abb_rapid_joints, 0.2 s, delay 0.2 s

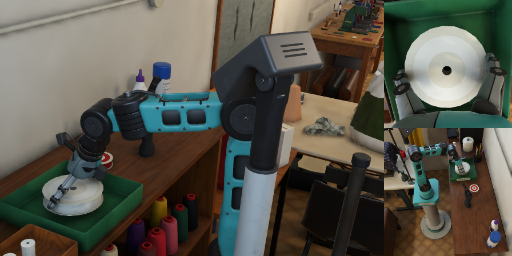R joints -18 -4 113 14 49 98, 401 67 53, 39 -4 -92, -4 -100 3, 106, tips 0 -78 112, 19 68 120, 0 73 116, -19 70 117. Camera -227 869 669, 36 -84 -40, -90 -42 7
MoveAbsJ [-18.4,-4.3,113.4,14.5,48.9,97.8], vmax, fine, tool0;
g_MoveTo 105.9;
Set_thumb [0.0,-78.4,111.9];
Set_index [19.3,68.4,119.9];
Set_middle [0.0,73.1,116.4];
Set_ring [-19.3,70.5,117.4];

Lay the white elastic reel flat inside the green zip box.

MoveAbsJ [-17.6,-3.5,117.5,12.8,44.0,99.1], vmax, fine, tool0;
g_MoveTo 105.7;
Set_thumb [0.0,-64.7,119.4];
Set_index [19.3,56.9,124.9];
Set_middle [0.0,63.6,120.9];
Set_ring [-19.3,67.7,118.8];
